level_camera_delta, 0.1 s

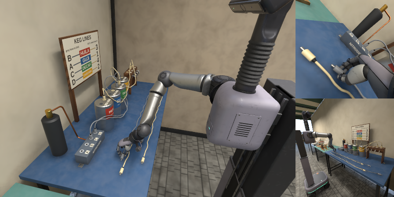R -99 706 630, -5 100 -8, -98 -4 20, 9, tips 12 29 104, 21 52 106, 6 50 105, -9 35 48. Base. Camera 726, 3 48 88, 100 -5 0

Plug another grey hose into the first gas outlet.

R497472489509494506491t502516494i499492498m499493496r500500500 B500500500
